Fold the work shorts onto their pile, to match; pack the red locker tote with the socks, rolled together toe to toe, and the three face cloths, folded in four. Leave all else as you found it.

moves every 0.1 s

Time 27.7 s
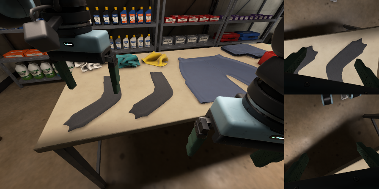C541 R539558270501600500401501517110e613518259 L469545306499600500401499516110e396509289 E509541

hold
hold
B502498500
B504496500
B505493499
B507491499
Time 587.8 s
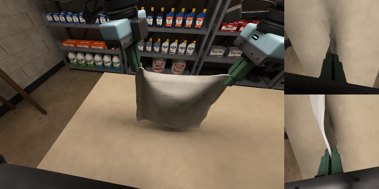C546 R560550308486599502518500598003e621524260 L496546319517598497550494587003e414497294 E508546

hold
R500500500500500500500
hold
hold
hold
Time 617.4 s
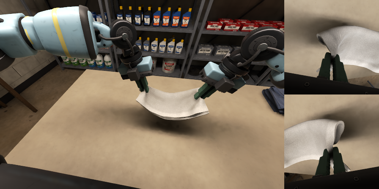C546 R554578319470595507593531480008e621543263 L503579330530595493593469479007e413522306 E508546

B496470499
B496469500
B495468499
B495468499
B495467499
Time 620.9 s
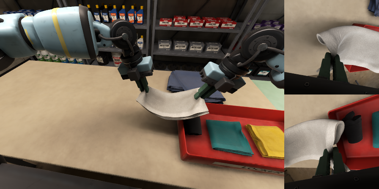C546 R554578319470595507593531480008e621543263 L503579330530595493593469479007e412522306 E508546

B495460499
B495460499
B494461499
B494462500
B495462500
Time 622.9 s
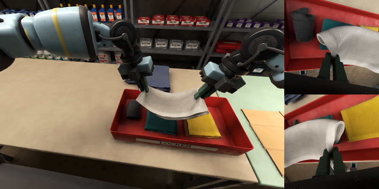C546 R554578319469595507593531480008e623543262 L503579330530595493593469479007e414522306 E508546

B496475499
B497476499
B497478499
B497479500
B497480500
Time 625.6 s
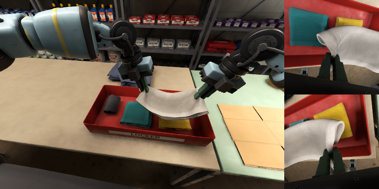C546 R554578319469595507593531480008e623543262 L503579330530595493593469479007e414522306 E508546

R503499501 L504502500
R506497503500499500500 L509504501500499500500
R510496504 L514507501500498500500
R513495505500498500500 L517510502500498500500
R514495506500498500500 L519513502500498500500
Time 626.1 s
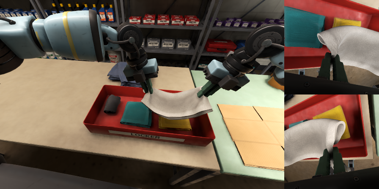C546 R558577321469595506593531482008e623542262 L508581330530595494593469481007e419523307 E508546

R514496506500497500500 L521514502500497500500
R513497506500497499500 L520515502500497500500
R512497506500497499500 L519516501500497500500
R509498505 L517517501500497500500
R508499504500498500500 L516517501500498500500
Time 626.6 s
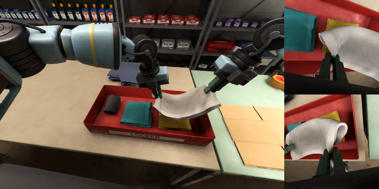C546 R564575323470595504594531486008e624542261 L518589331530595495594469486007e429526309 E508546

R507500504 L515519500
R506501505 L514520500
R504502504 L513522500
R504503504 L513523501
R504504503 L511523500
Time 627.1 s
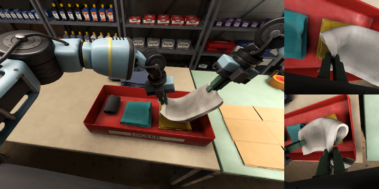C546 R567575326469595504594531487008e624542261 L526600331530595496594469487007e437533311 E508546

R503504502 L510523500
R502505501 L507524500
R501507501 L505524500
R501512501 L503524500
R501517500 L503524500
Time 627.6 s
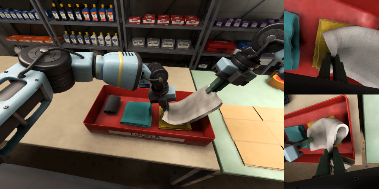C546 R568578327469595504594531487008e624544261 L530613331530595496594469487007e442540311 E508546

R501520499 L502522499e505509500
R500519500 L501518500500499500500
R500515500 L501513501
R500510500 L500509500
R500506500 L500505499
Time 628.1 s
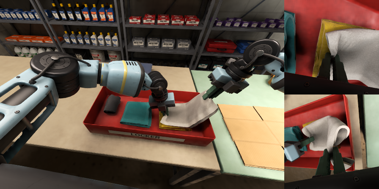C546 R568587326470595504594531487008e625548260 L530622331530595496594469488007e444544311 E508546

hold
hold
hold
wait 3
L498500501500500500504
L496499501500500500516
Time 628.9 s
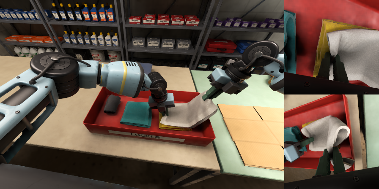C546 R568588326469595504594531487008e625548260 L530623331530595496594469487016e444545311 E508546

L495498501
L495498501500500500512
L495498501
L495498501500500500511
L495498501
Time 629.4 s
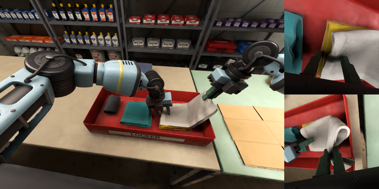C546 R568588326469595504594531487008e625548260 L527622331530595496594469488046e441544311 E508546

L495499500
L497499500
hold
hold
hold
L499493500
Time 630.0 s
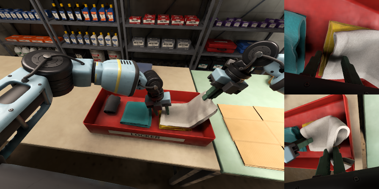C546 R568588326470595504594531487008e625548260 L526621331530595496594469488046e440543311 E508546

L497485501
L493477501
L490473500
L485470502
L481470502
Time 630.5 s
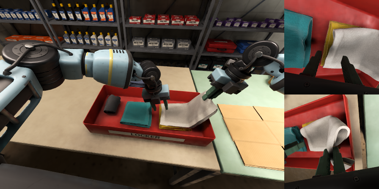C546 R568588326469595504594531487008e625548260 L523611332530595496594469488046e434536311 E508546

L476471503
L472472504
L467475504
L464477504e469485492
L463480504500501500500
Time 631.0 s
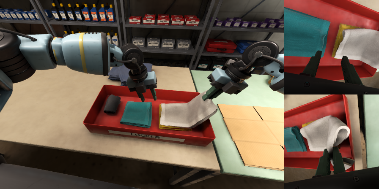C546 R568588326469595504594531487008e625548260 L508596334531595496594469488046e418528308 E508546

L463483505
L463487505
L464489505
L463491504
L463491505
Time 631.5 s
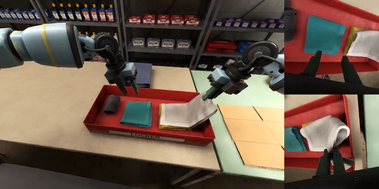C546 R568589327469595504594531487008e625548260 L488588337531595496594469487046e402527303 E508546

L462492505
L461493505
L461494505e475500485
L461495505e477500485
L465497505e480502487
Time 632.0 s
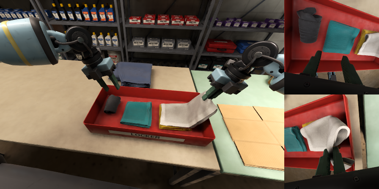C546 R568589327469595504594531487008e625548260 L465584340531595496594469487046e387527295 E508546

L471499504e484503489
L478499503e489503491
L484499502e492501493
L492500501
hold
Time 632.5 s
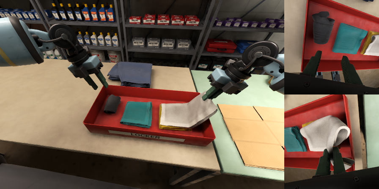C546 R568588326470595504594531487008e625548260 L455583341531595496594469487046e382528290 E508546

hold
hold
R498501500500500498500
R496502500500500496500
R493503500500499493500
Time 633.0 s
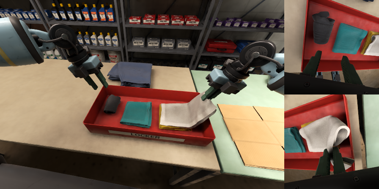C546 R568589327472596504595528487008e624548261 L455583341531595496594469487046e382528290 E508546

R492504500499499492500
R490505501499500490500
R489505501499500489500
R488505501499500488500
R488506501498500488500e482491516
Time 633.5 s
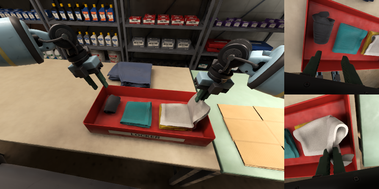C546 R562592327492600501599508487008e617545268 L455583341530595496594469487046e382528290 E508546

R488506501498500488500
R488505501499500488500
R487507501499500488500
R486506502499500488500
R486506502498500488500
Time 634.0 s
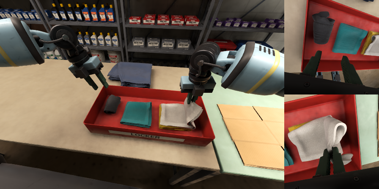C546 R555595328514599498598486487008e606543278 L455584341530595496594469487046e382528291 E508546

R487507501498500488500
R486508501499500489500
R486509501499500489500e472494514
R486509502499500488500e468490514
R485510502499500488500e468493512 L499500500
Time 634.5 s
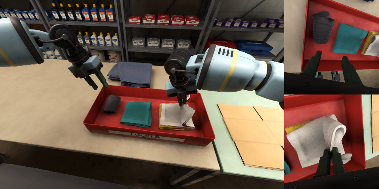C546 R548599329533594496594467487007e591540285 L455584341530595495594469487046e382528291 E508546

R485512501499500489500e466495511
R486514501498500489500e464495510
R487514502499500488500e463495508
R487515502499500488500e462500507
R487514502499500489500e465503504
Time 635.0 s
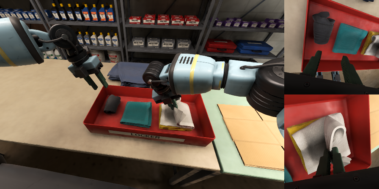C546 R540607330553584493584446488007e572538290 L455584341530595496594469487046e382528290 E508546

R488516501499500491500
R490517501499500491500
R491517501499500491500
R492515501499499492500
R494513500499499493500
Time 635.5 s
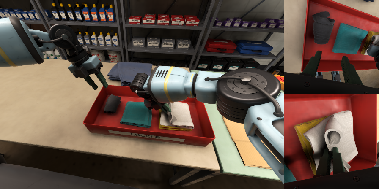C546 R535615331565576491575435490007e556545291 L455584341530595496594469487046e382528290 E508546

R497510500500500495500
R498508500500500497500
R499504501500500498500
hold
hold
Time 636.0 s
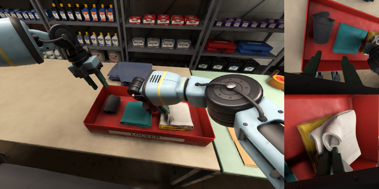C546 R534618331569572491571430490007e551549291 L455584341531595496594469487046e382528290 E508546

hold
R498500500
R496500500
R494500500
R494500500
hold
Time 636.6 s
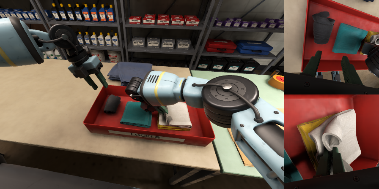C546 R532618331569572491571431490007e549549291 L455584341531595496594469487046e382528290 E508546

hold
hold
R500499501500500500505
R500498501500500500510
R500497500
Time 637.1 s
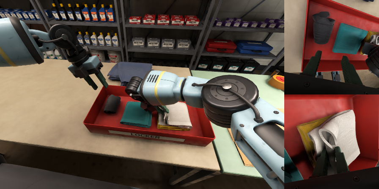C546 R532617331569572491571431490017e549549291 L455584341531595496594469487046e382528290 E508546

R500497500500500500509
R500497500
R500497500500500500508
R500497500
R500497500500500500509
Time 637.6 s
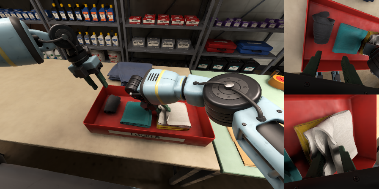C546 R532616331569572491571430490041e549548291 L455584341531595496594469487046e382528290 E508546

R500497500
R500498500
R500499500
hold
hold
R498499501
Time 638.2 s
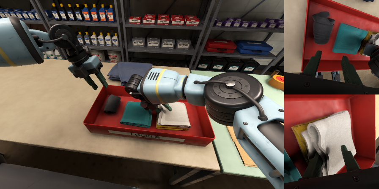C546 R532615331569572491571430490043e549547291 L455584341531595496594469487046e382528290 E508546

R496498501
R493497500
R492496501500500500503
R491495501
R490495501
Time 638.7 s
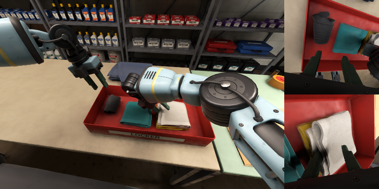C546 R528613332569572491571431490046e546547290 L455584341531595496594469487046e382528290 E508546

R491495501
R492496501
R495497501
R496498501
hold
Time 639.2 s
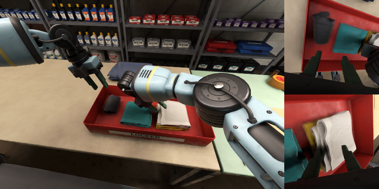C546 R525611332569572491571431490046e542547290 L455584341531595496594469487046e382528290 E508546

hold
hold
R499493500500500501503 L500498499500500500503
R497485499500500503507 L499496498500500500507
R496477499501500505500 L497494496500500501500
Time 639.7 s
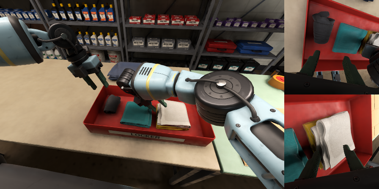C546 R524608332567573491573432490053e543545290 L454583341531595496594469487053e381528290 E508546

R497472499501500506506 L496493495500500501506
R499468499501500508500e517469501 L496491494501500502500
R501468498501500510507e521466500 L496490492501500502507
R508469495501500512500e529461498 L496488491500500503500
R515471492501501513508e541463495 L496488490500500503508
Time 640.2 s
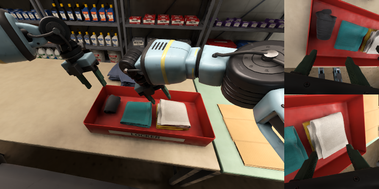C546 R524592331555583493583445489066e554529290 L452578337527596496595473487066e380526288 E508546

R522472489501501513500e550470493 L496488489500500503500
R526474486501500513507e555477490 L495489488500500503507e498498497
R529473485501500513500 L496487489500500503500e496494494
R531478483500500513507 L496490488500500503507e497495495
R530479484501500513500 L497489488e497493494
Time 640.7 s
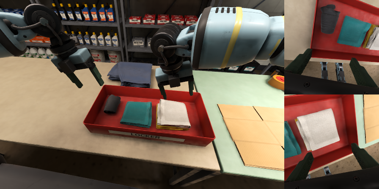C546 R538578323533594496594467488088e583516283 L450571331522598497597478487088e377523285 E508546

R528482484501500513505 L497491488500500502505e496495494
R527484484501500512500 L496492488500500503500
R527485483501501512506 L496493489500500503506
R528486482501501512500 L497493489500500502500
R529486482501500512506 L497493489500500502506
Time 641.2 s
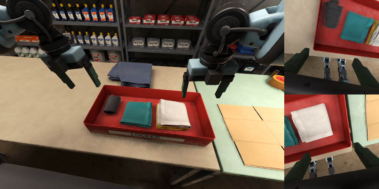C546 R553569314510600499599490486099e609515269 L448567325518598498597482487099e375521282 E508546

R529488481501500511500 L497493488500500502500
R529489481501500511503 L497494489500500502503
R526491482501500510500 L498495490500500502500
R523494485500500508500 L499497492500500502500
R517497489500500506500 L499498494
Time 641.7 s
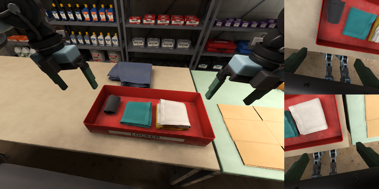C546 R566564305492600502599508487108e627521251 L447564320515599498598485487108e374520280 E508546

R512499492500500505500 L499498496
R506499495
L500500499
hold
hold
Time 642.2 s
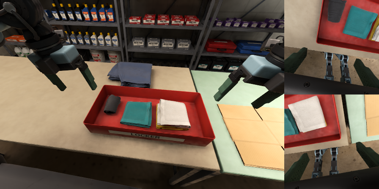C546 R570564302486599502598514487108e630523247 L447564318514599498598486487108e374520279 E508546

hold
hold
hold
hold
hold
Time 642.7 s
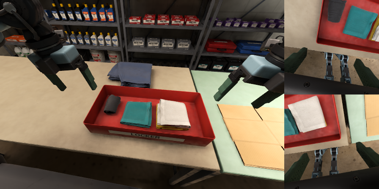C546 R570564302486599502598514487108e630523247 L447564318514599498598486487108e374520279 E508546

hold
hold
hold
hold
hold
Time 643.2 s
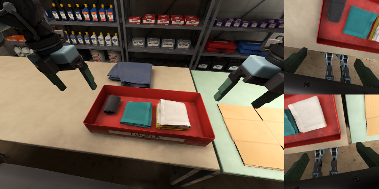C546 R570564302486599502598514487108e630523247 L447564318514599498598486487108e374520279 E508546

done
